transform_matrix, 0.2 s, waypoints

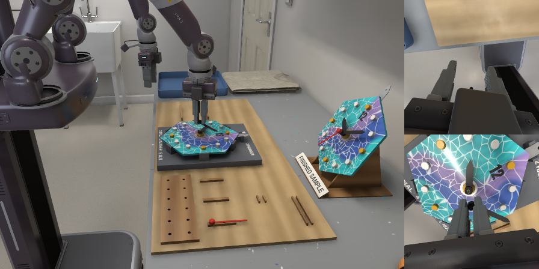R 474 -91 119, 0 0 -100, 95 -32 1, 12. L 314 252 130, 0 0 -100, -29 -96 0, 51. Base. Camera 379 -992 530, 10 88 -46, 99 -11 0
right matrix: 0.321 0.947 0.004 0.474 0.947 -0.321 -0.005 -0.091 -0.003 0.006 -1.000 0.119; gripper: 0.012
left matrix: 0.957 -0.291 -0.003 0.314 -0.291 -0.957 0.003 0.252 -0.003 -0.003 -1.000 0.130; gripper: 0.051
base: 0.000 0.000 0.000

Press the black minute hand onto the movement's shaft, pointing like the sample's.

right matrix: 0.364 0.931 0.003 0.475 0.931 -0.364 0.002 -0.078 0.003 0.002 -1.000 0.110; gripper: 0.000
left matrix: 0.957 -0.291 -0.002 0.314 -0.291 -0.957 0.003 0.252 -0.003 -0.002 -1.000 0.130
